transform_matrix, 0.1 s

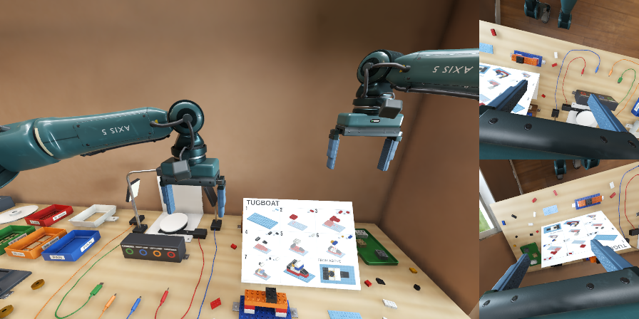R 518 -239 1262, 0 0 -100, 0 100 0, 110. L 427 144 1170, 0 0 -100, 0 100 0, 110. Base. Head 6 19. Camera 123 10 1400, 94 9 -32, 10 -99 0
right matrix: -1.000 0.000 -0.002 0.518 0.000 1.000 -0.001 -0.239 0.002 -0.001 -1.000 1.262; gripper: 0.110
left matrix: -1.000 -0.002 -0.002 0.427 -0.002 1.000 -0.002 0.144 0.002 -0.002 -1.000 1.170; gripper: 0.110
base: 0.000 0.000 0.000
head: 0.100 0.327

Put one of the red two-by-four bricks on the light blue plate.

right matrix: -1.000 0.000 0.000 0.517 0.000 1.000 0.000 -0.240 0.000 0.000 -1.000 1.262
left matrix: -1.000 -0.002 -0.001 0.426 -0.002 1.000 0.000 0.143 0.001 0.000 -1.000 1.171
base: 0.026 0.011 0.014
